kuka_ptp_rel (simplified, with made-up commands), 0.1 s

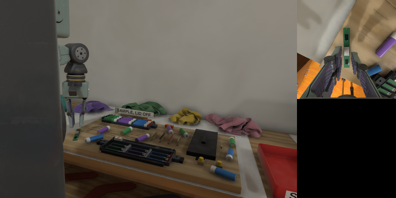R joints -75 95 82 100 84 97 128, 687 217 73, 0 0 -100, 45 -89 0, 19. Torso joints 619. Base. Camera 66 -214 316, 95 25 -20, 26 -96 5

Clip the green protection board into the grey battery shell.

PTP_REL {A1 -0.04, A2 -0.28, A3 0.34, A4 0.14, A5 0.32, A6 -0.29, A7 -0.03}
